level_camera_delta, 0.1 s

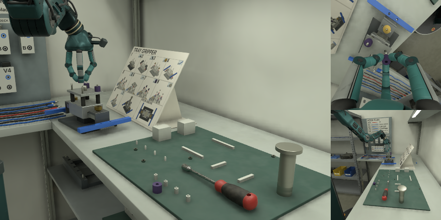R -288 177 1101, 0 100 0, -74 0 -67, 14, tips 0 -14 152, 14 8 152, -14 8 153. Base. Camera 361, 0 26 97, 100 0 0

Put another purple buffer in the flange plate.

R501513501500500500486t499508496i487497495m515491491 B500500500
